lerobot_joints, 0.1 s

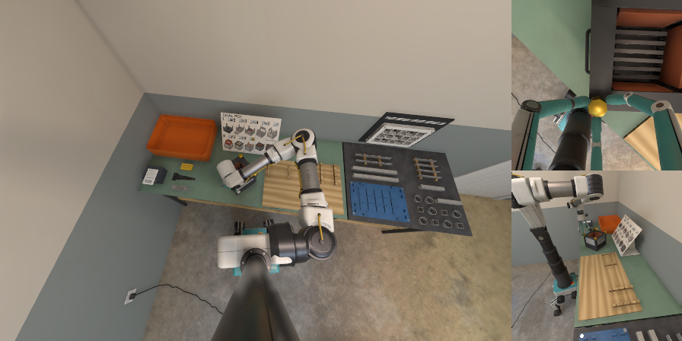R joints 91 9 -112 122 78 -72 -161, 357 109 953, 0 0 -100, 9 -100 0, 28, tips 0 -19 199, 19 11 199, -17 10 200. Torso joints 483. Base. Camera 35 -8 1983, 39 -2 -92, -7 -100 0
{"j1.pos": 90.5, "j2.pos": 9.2, "j3.pos": -111.7, "j4.pos": 122.0, "j5.pos": 78.5, "j6.pos": -71.7, "j7.pos": -160.6, "grip.pos": 16, "thumb_x.pos": 0.0, "thumb_y.pos": -18.8, "thumb_z.pos": 199.5, "index_x.pos": 19.3, "index_y.pos": 11.4, "index_z.pos": 199.4, "middle_x.pos": -17.3, "middle_y.pos": 9.7, "middle_z.pos": 199.8, "t1.pos": 482.7, "forward.pos": 0.0, "left.pos": 0.0, "turn_left.pos": 0.0}

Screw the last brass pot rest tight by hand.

{"j1.pos": 90.6, "j2.pos": 9.4, "j3.pos": -111.8, "j4.pos": 122.1, "j5.pos": 78.5, "j6.pos": -71.6, "j7.pos": -161.7, "grip.pos": 6, "thumb_x.pos": 0.0, "thumb_y.pos": -2.8, "thumb_z.pos": 193.5, "index_x.pos": -3.7, "index_y.pos": -2.6, "index_z.pos": 190.4, "middle_x.pos": 4.7, "middle_y.pos": -2.3, "middle_z.pos": 190.8, "t1.pos": 482.7, "forward.pos": 0.0, "left.pos": -0.2, "turn_left.pos": 0.0}
